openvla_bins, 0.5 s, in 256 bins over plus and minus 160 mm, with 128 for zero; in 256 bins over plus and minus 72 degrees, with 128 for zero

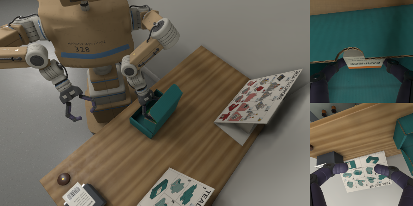R -301 59 791, 46 81 38, 84 -53 11, 44, tips 0 -31 130, 0 30 131. L -4 53 960, 35 72 59, 65 -64 40, 64, tips 0 47 146, 0 -34 147. Base. Camera 1755, 8 -46 -88

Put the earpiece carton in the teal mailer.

128 128 128 128 128 128 89 128 128 128 128 128 128 128 130 133 128 128 128 99 128 128 128 128 128 128 128 128 128
